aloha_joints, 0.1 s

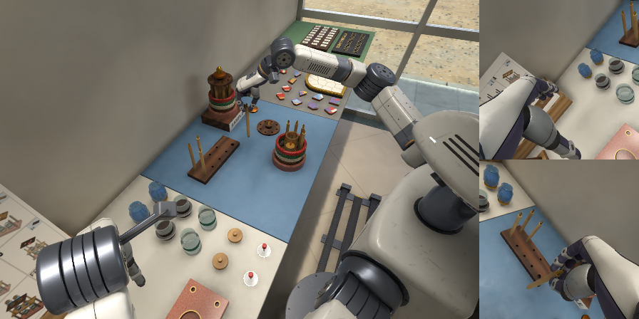R joints 104 30 -81 77 91 -72 10, 652 -84 259, 1 0 -100, 78 63 1, 5, tips 15 35 124, 24 58 126, 6 53 125, -10 41 63, -21 40 57. L joints 8 94 37 105 95 -96 18, 411 471 329, 0 0 -100, -100 0 0, 96, tips 15 12 123, 21 -106 124, 4 -106 125, -13 -107 122, -28 -104 102. Torso joints 574. Base. Camera 122 426 792, 51 -44 -74, -68 -73 -3
[0.135, 1.632, 0.639, 1.841, 1.658, -1.678, 0.309, 1.00, 0.015, 0.012, 0.123, 0.021, -0.106, 0.124, 0.004, -0.106, 0.125, -0.013, -0.107, 0.122, -0.028, -0.104, 0.102, 1.808, 0.524, -1.405, 1.341, 1.596, -1.248, 0.180, 0.05, 0.015, 0.035, 0.124, 0.024, 0.058, 0.126, 0.006, 0.053, 0.125, -0.010, 0.041, 0.063, -0.021, 0.040, 0.057, 0.574, 0.000, 0.000, 0.000]

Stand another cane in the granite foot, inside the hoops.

[0.135, 1.633, 0.639, 1.842, 1.658, -1.678, 0.309, 1.00, 0.015, 0.012, 0.123, 0.021, -0.106, 0.124, 0.004, -0.106, 0.125, -0.013, -0.107, 0.122, -0.028, -0.104, 0.102, 1.841, 0.685, -1.405, 1.518, 1.645, -1.280, 0.205, 0.03, 0.015, 0.036, 0.124, 0.023, 0.056, 0.125, 0.007, 0.053, 0.125, -0.010, 0.041, 0.063, -0.021, 0.040, 0.057, 0.574, 0.000, 0.000, 0.000]
